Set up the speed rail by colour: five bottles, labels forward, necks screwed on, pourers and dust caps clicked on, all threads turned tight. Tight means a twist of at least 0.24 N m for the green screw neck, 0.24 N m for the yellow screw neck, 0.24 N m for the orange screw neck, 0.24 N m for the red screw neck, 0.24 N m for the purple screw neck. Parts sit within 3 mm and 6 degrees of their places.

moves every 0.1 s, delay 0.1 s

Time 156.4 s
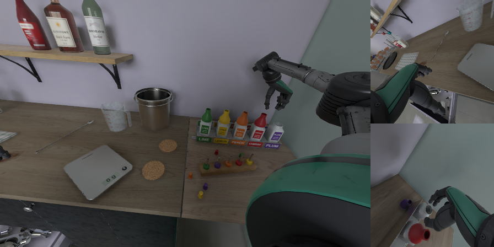C534 R610571396503598482599499512037t515521624i524573625m506571625r490540566l479539559e582525316 L375582304500600499558500418096t515512623i521394624m504394625r487393622l472396602e401589220 E464529

R524541518493483497500t500500501i500501500m500502500r500500501
R514549511494483497500i500501500l500500501
R506551505494484496500
R502548502495486496500
R500536501496490498500
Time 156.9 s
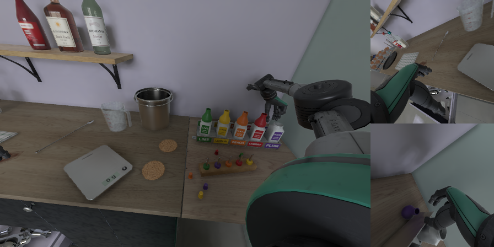C534 R617594401515595473592497540038t515521625i524573625m506573625r490540567l478539560e577533320 L375582304500600499558500418096t515512623i521394624m504394625r487393622l472396602e401589220 E464529

R499523500498493499500
R499510500
R500504499
hold
hold
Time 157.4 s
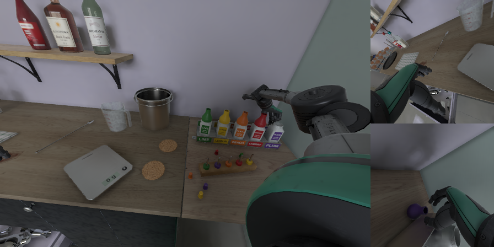C534 R617600401518594472589497546038t515521625i524573625m506573625r490540567l478539560e578535320 L375582304500600499558500418096t515512623i521394624m504394625r487393622l472396602e401589220 E464529

R500503500
R500507500
R500511500e492500506
R499514500t500505499i500498500m500497500
R499512501t500507499i500495500m500495500
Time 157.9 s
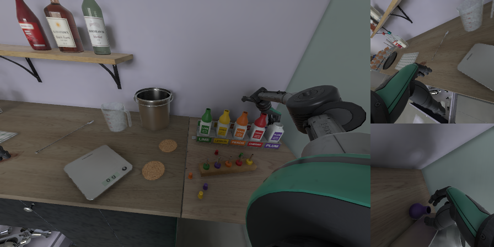C534 R617605401518594472589497546036t515522625i524572625m506573625r490540567l478539560e575536322 L375582304500600499557500418096t515512623i521394624m504394625r487393622l472396602e401589220 E464529

R500510500t500506500m500495500
R501505500i500495500m500495500
Rt500503500i500495500m500495500
Rt500504500i500495500m500495500
Rt500505500i500495500m500495500
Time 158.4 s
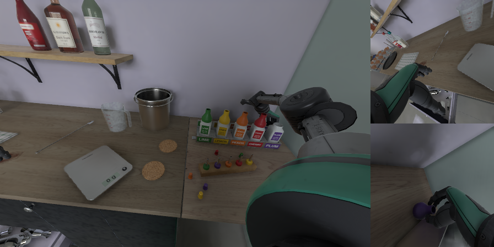C534 R617608401518594472589497545021t515528625i524565625m506564625r490540567l478539560e574538322 L375583304500600499558500418096t515512623i521394624m504394625r487393622l472396602e401589220 E464529

Rt500499500i499500500m500495500
Rt500504499i499498499m500499499r500500499
Rt501510497i499496499m500498498r500500498l501500498
R500499500t501513497i500495499m500497498r500500497l501500497
R500493499500498500500t501511497r500500497
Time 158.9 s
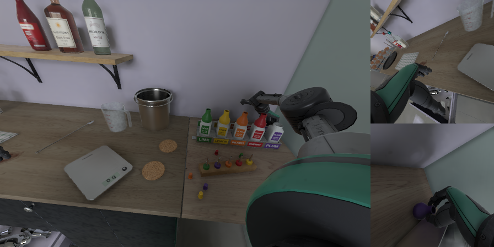C534 R617608401518594472589497545019t515530624i524564626m506563625r490540565l479539558e574538322 L375583304500600499558500418096t515512623i521394624m504394625r487393622l472396602e401589220 E464529

R500485499500496500500i499494498m500495498r500500497l501500497
R500471499500492500500r500500497
R500459499500487500500t501510497i499493498r500500497l500500498
R500451498500484500500t501511497r500500497l500500498
R500449497499482500500t502513496m499495498l500500498
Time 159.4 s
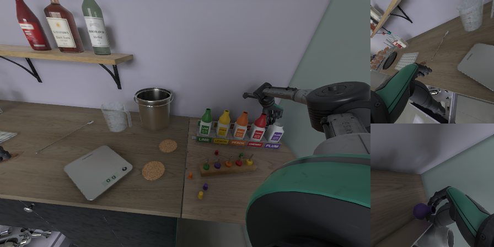C534 R617592401522594476580497560018t515530624i524563625m507563625r490540560l479539554e586531313 L375583304500600499558500418096t515512623i521394624m504394625r487393622l472396602e401589220 E464529

R499449494499482500500t502514496i499493498m499494498r500501497l500501498e533525474
R498451489499481500500i498492498l500501498e526545477
R497457477499482500500e517562479
R496463466500482500500r499501499l500501499e510561479
R498474462500486499500e506547480
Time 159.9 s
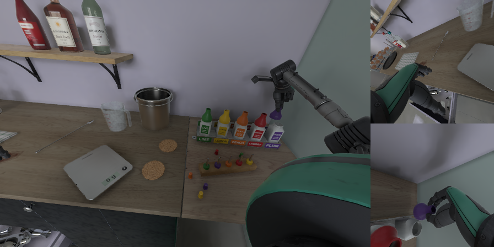C534 R615568393529595485555497583018t515530624i523563626m506562625r490541557l479541552e597553301 L375582304500600499557500418096t515512623i521394624m504394625r487393622l472396602e401589220 E464529

R500484466499489499500
R500500478498491499500r500502499l500501499
R501513489499492500500
R501517496499495500500
R500512499499497500500
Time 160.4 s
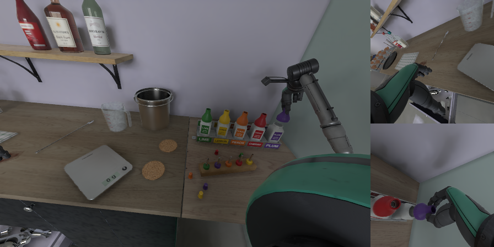C534 R615568384531594490542496591018t515530624i523563626m506562625r490543556l478542551e598566294 L375582304500600499557500418096t515512623i521394624m504394625r487393622l472396602e401589220 E464529

hold
R500502499
hold
hold
R500501500501500501500t502516495i499490497m500493498
R500502500502500503500t502519494i499489496m500492497
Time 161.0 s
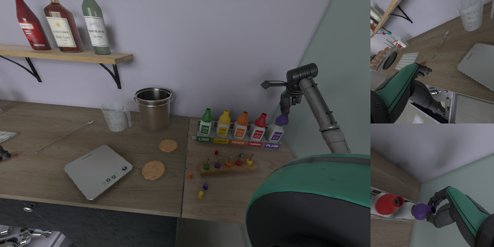C534 R615569383532594489540497591017t515530624i523563626m506562625r490543556l478542551e598567294 L375582304500600499558500418096t515512623i521394624m504394625r487393622l472396602e401589220 E464529

R500503500503500504500
R500504500504500505500t502520493i498489496m500491496
R500507499503500504500
R500510499
R500511500
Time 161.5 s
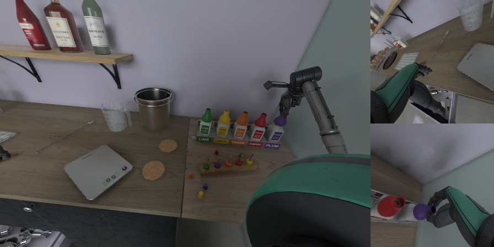C534 R615572384525597494541495591017t515531624i524563625m506562625r490543556l478542551e597571292 L375582304500600499558500418096t515512623i521394624m504394625r487393622l472396602e401589220 E464529

R499509500500501500500
R500505500501507500500
R500502501501513500500
R500501501500517500500
R501501501499517500500
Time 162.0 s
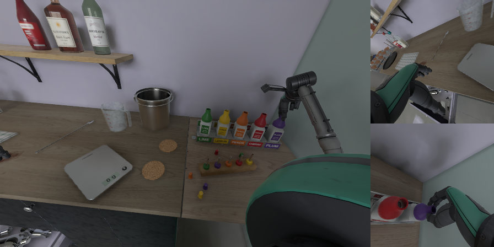C534 R615575384524597492551494586017t514531624i524562625m506562625r490543556l478542551e597571294 L375582304500600499558500418096t515512623i521394624m504394625r487393622l472396602e401589220 E464529

R501501501499517500500t505520494e501486508
R501501501500517500500
R500501500500517500500
R500501500500517500500
R501502501500517500500
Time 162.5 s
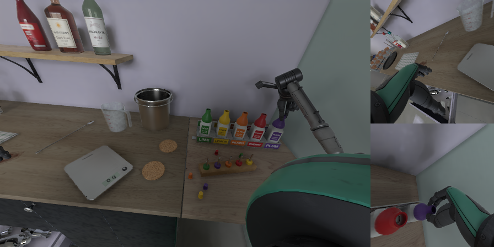C534 R615575384521597485575494566017t514531624i524562625m506562625r490543556l478542551e596564298 L375583304500600499558500418096t515512623i521394624m504394625r487393622l472396602e401589220 E464529

R501502501500517500500
R501501501500517500500
R501501500500516500500t504516496i499492498m500494498
R501501500500511500500t501505499i500497499m500498499
R500500500t500499500i500501500m500501500
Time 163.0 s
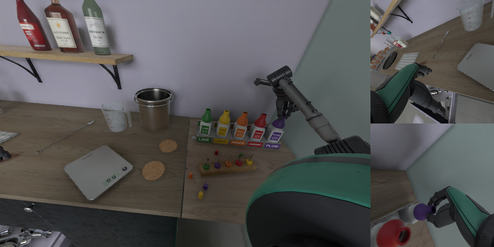C534 R615575384516597480591494542017t514530624i524563625m506562625r490543556l478542551e595556303 L375583304500600499558500418096t515512623i521394624m504394625r487393622l472396602e401589220 E464529

R500500500500498501500t500499500m500501500
R500501500500493501500t500498500i499502500m500501500
R500501499500491500500t500498500i500502500m500502500
R500500499500490500500t501494500i500506500m500506500r500499501l500499501
R500499499500489500500t501490500i500511500m500511500r500499502
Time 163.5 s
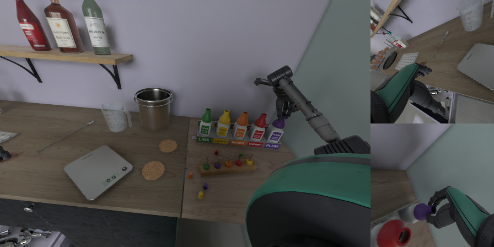C534 R615576384517597481587495549024t514527624i524566625m506565625r490543556l478542551e596560301 L375583304500600499558500418096t515512623i521394624m504394625r487393622l472396602e401589220 E464529

R500499499500490500500t501486500i500515500m500515500r500498506l501498505
R500500500501494501500t501487500i500514500m500514500r500499504l501499504
R500502500503498503500i500508500l501499506
R501505499505499506500r500498503
R501508498508500508500i500501500r500498503l500499503e500516491
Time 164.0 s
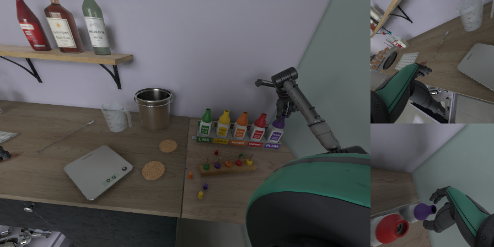C534 R615576384516598485581496558059t515510625i524584625m506584625r490541561l479539557e596565299 L375583304500600499558500418096t515512623i521394624m504394625r487393622l472396602e401589220 E464529

R501508498509500509500r500499503
R501508498509500509500l500500501
R501506499507500508500
R501504499504498505500r500501501
R500502499502488502500r500501501
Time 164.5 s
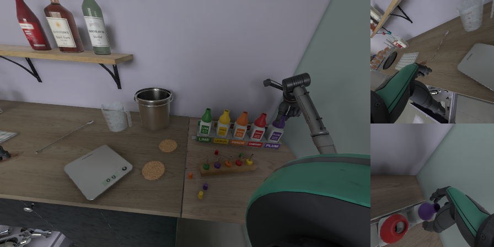C534 R615580384501600499581500558060t515509625i524584625m506584625r490539565l478539559e594573294 L375582304500600499558500418096t515512623i521394624m504394625r487393622l472396602e401589220 E464529

R500502499500476501500
R500502500500463500500
R501502500500454500500
R501502499500451500500
R501501499500451500500
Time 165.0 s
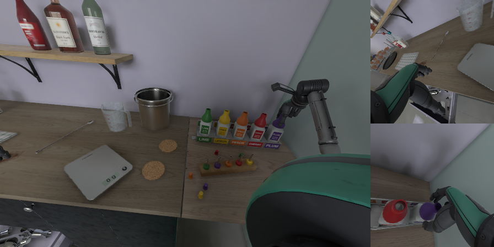C534 R615581384500600500536500593060t515509625i524584625m506584625r490540566l478539560e595577290 L375582304500600499558500418096t515512623i521394624m504394625r487393622l472396602e401589220 E464529

R500501500501457500500
R500501500501467501500
R500503500500481500500
R501506500t500502500i500497500m500497500
R500508500500499500500t500505500i500495500m500495500
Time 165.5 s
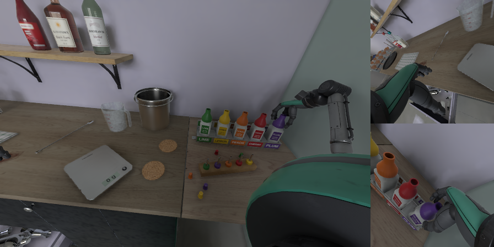C534 R615583384500600500479500598060t515509625i524584625m506584625r490540566l478539560e596573292 L375582304500600499557500418096t515512623i521394624m504394625r487393622l472396602e401589220 E464529

R500508499i500495500
R500505499t500504500i500495500m500495500
Rt500504500i500495500m500495500
Rt500504500i500495500m500499500
Ri500498500m500499500
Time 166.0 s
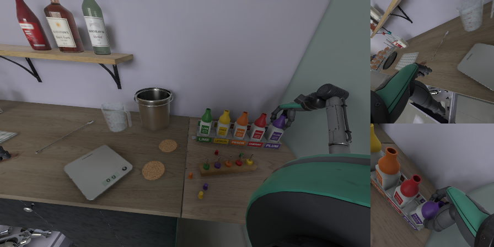C534 R615585384500600500479500598048t515515625i524577626m506578625r490540566l478539560e595574292 L375582304500600499558500418096t515512623i521394624m504394625r487393622l472396602e401589220 E464529

R500500500500502500500t500512498i499495499m500495499r500500498l501500498
R500500500500512500500t501519497i499491499m500491498r500500497
R500500500500524500500t502520496i499490498m500490497r500500497l501500497e500509491
R500500500500537499500t502521496i499488498m500488497r500500497
R499500499500546500500r500500497l501500497
R499500500500550500500r500500497
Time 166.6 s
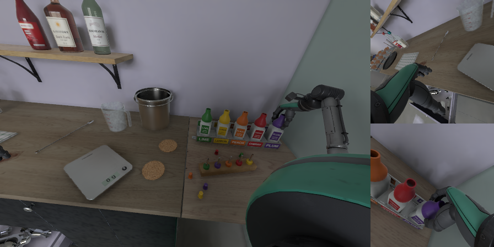C534 R615585384500600500519500598045t515517624i524577625m507577625r490540562l479539556e595578289 L375582304500600499558500418096t515512623i521394624m504394625r487393622l472396602e401589220 E464529

R499500500500551500500i498488498r500500497l500500498
R499500500499551500500r500501497l500500498
R499500500499549500500
R499500500500542500500t503520496l500501498
R500500500500533500500t502515497i499491499m499491498l500501499e498483517
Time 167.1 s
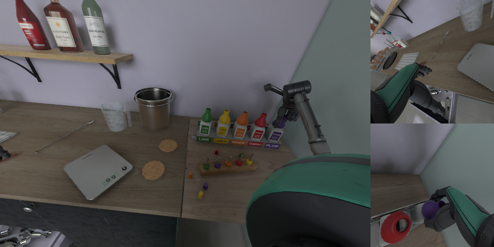C534 R615585384500600500588500548045t515517624i524577625m507577625r491541558l479539553e592574296 L375582304499600499558500418096t515512623i521394624m504394625r487393622l472396602e401589220 E464529

R500499500500520500500t501505500i500497500m500497500l500500501
R500499500499507500500t499500500i500501500m500501500r500500501
R500499500500498500500t500499500i500501500
R500499499500493500500t500499500i500502500m500502500
R500499499500487500500t500498500i500502500m500502500
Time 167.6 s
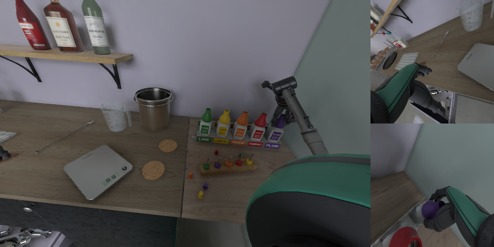C534 R615585384500600500596500528049t515515624i524579625m506579625r491541558l479540553e592572298 L375582304500600499558500418096t515512623i521394624m504394625r487393622l472396602e401589220 E464529

R500500500500481500500t500494500i500505500m500506500r500500501l500500501
R500500500500474500500m500504500r500500502l500500503
R500500500500468500500m500503500l500500503
R501500499500459501500t500499500r500500502l500500503
R501500499500451501500r499500502
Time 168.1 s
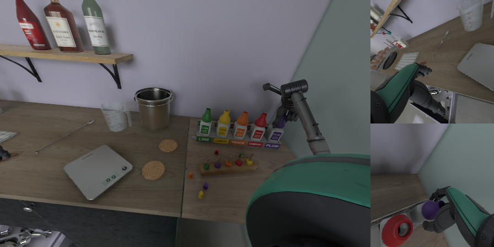C534 R615585384500600500575500566060t515509624i524584625m506584625r491541560l478540556e594577291 L375582304500600499558500418096t515512623i521394624m504394625r487393622l472396602e401589220 E464529

R501499499500447500500l500500502
R501499500501447500500t500503500i500497500m500497500r500500505l501500502
R501500500501454500500t500505500i500495500m500495500
R500499500501464500500t500505500i500495500m500495500e506487504
R500499500500479500500t500504500i500495500m500495500
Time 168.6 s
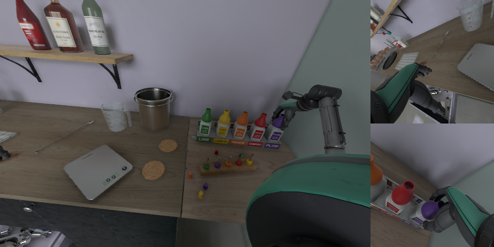C534 R615585384500600500497500600053t515512624i524580625m506581625r490541566l479539559e595576290 L375582304500600499557500418096t515512623i521394624m504394625r487393622l472396602e401589220 E464529

Rt500504500i500495500m500495500
Rt500504500i500495500m500495500
R500500499500502500500t500503500i499498500m500499500
R500500499500513500500t501512498i499496499m500496498r500500498l500500499
R500501499500525500500t501520497i499492499m500492498r500500497l500500497
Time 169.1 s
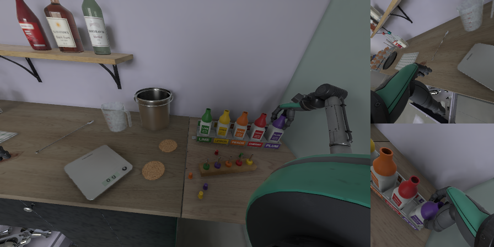C534 R615585384500600500488500599048t515514625i524576626m506577626r490541566l479539559e596575290 L375582304500600499558500418096t515512623i521394624m504394625r487393622l472396602e401589220 E464529

R499501500500538500500t502521496i499490498m500491497
R499500500500547500500t502521496i499488498m499488497r500500497l501500497
R499500500500551500500r500500497
R499500500499552500500l501501498
R499500500499552500500r499500497l500500498
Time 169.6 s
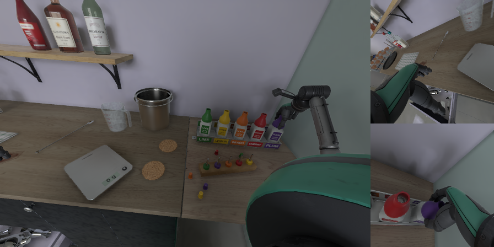C534 R615585384499600500559500581045t515517624i524576625m506577625r491540561l479540555e594578291 L375582304500600499558500418096t515512623i521394624m504394625r487393622l472396602e401589220 E464529

R500501500499550499500
R500500500500544499500r500501497l500500498e497479522
R500500500500534500500t502516498i499491499m500491499r500501498
R500500500500520500500t501505500i500497500m500497500r500500501l501500500
R500499500t500499500i500501500m500501500l500500501
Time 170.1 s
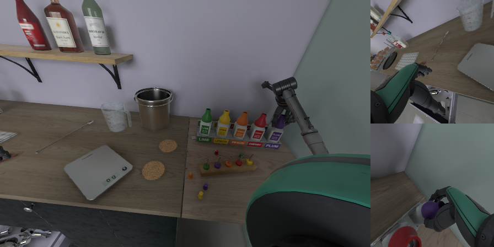C534 R615585384500600500598500519046t515516624i524576625m506577625r490541558l479540552e592570300 L375582304499600499558500418096t515512623i521394624m504394625r487393622l472396602e401589220 E464529

R500499500500498500500t500499500i500501500
R500499500500493500500t500499500i500502500m500502500
R500500500500487500500t500498500i500502500m500502500
R500500500500481500500t500495500i500506500m500505500r500500501l500500501
R500500499500476500500m500505500r500500502l500500502
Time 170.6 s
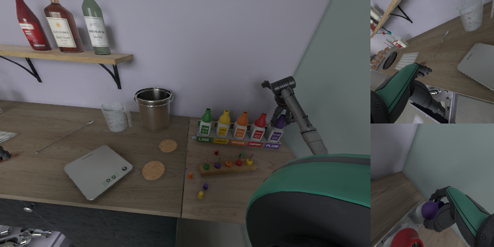C534 R615585384500600500596500529052t515513625i524580626m506580626r490541560l479540553e593572298 L375583304500600499558500418096t515512623i521394624m504394625r487393622l472396602e401589220 E464529

R500500499500473501500i499504500r500499503
R500500499500466501500r500499503l500500502
R500500500500460500500r500500502
R501500499500457500500r500500502l500500502e505508484
R501500499500456500500r500500502
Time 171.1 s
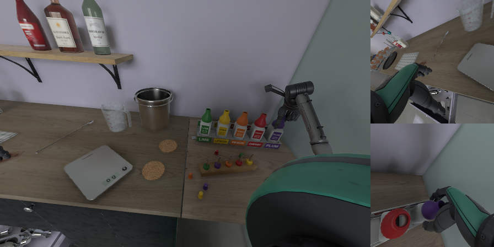C534 R615585384500600500563501577060t514509625i524585626m506584625r490540563l478540556e594578290 L375582304500600499558500418096t515512623i521394624m504394625r487393622l472396602e401589220 E464529

R501499499501455500500r500500502l500500502
R500499500501456500500t501502500i500498500m500497500l501499502
R500500500500462500500t501505500i500496500m500495500
R501500500500471500500i500496500m500495500
R501499500501483500500t500504500i500495500m500495500
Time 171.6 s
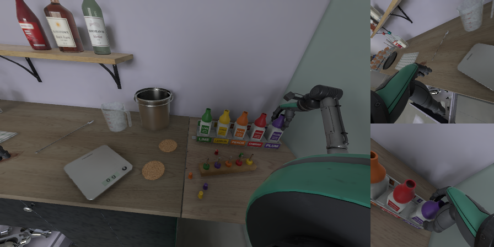C534 R615585384500600500495500600054t515512625i524582626m506581626r490540566l479539559e596575290 L375582304500600499557500418096t515512623i521394624m504394625r487393622l472396602e401589220 E464529

Rt500504500i500495500m500495500
Rt500504500i500495500m500495500
R499500500499502500500t499500500i500499500m500499500
R499500500499513500500t500508499i500497499m500497499r500501499
R500500499500525500500t501517498i499493499m500493498r500500497l500500498
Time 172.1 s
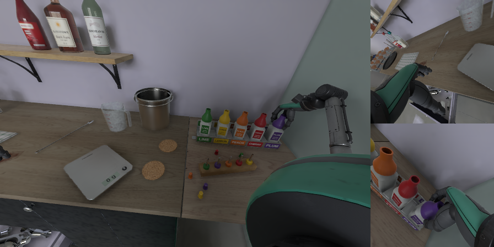C534 R615585384500600500488500599048t515514625i524578626m506576626r490540566l479539559e596575290 L375582304500600499558500418096t515512623i521394624m504394625r487393622l472396602e401589220 E464529

R500501499500538500500t502522496i499490498m500490497l501500497
R499500500500547500500r500500497
R499500500500551500500t503521496i499488498m500488497r500500497l501501497
R499500500500552500500r500500497e499492510
R499500501499552499500r500500497l500500498
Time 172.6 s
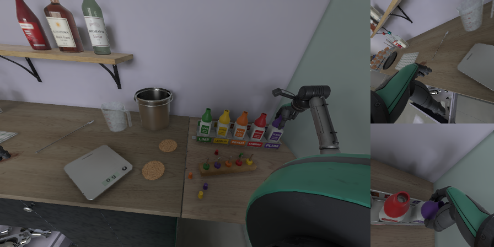C534 R615585384499600500559500581045t514517624i524577625m506576625r490540561l479540555e594578290 L375582304500600499558500418096t515512623i521394624m504394625r487393622l472396602e401589220 E464529

R499500501499550499500r500500497l500500498
R499500500500544499500
R500500500500535500500
R500500500499520500500t504521496r499501499l500501499
hold
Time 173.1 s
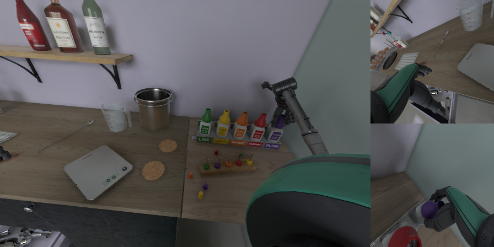C534 R615586384500600500598500518045t514517624i524577625m506576625r491540558l479540553e592570300 L375583304500600499558500418096t515512623i521394624m504394625r487393622l472396602e401589220 E464529

R500500500500501500500
Rr500501499l500501499
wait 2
Rr500502499
Rt502511499i499494500m500494499r500501500
R500499500t499500500i500499500m500499500r500499500
R500499500500498500500t500499500i500501500m500501500
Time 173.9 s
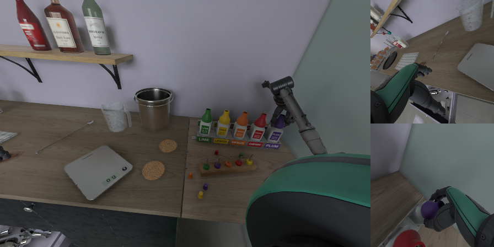C534 R615586384500600500599500516046t515516625i524577626m506576626r490542556l478542551e592570301 L375582304500600499558500418096t515512623i521394624m504394625r487393622l472396602e401589220 E464529

R500499500500496500500t500499500i500502500m500502500
R500499500500490500500t500499500i500502500m500502500
R500500500500484500500t500498500i500503500m500503500
R500500499500479500500t500494500i500506500m500507500r500499502l500499503
R500500500500475500500t500495500i500504500r500499506e506510485
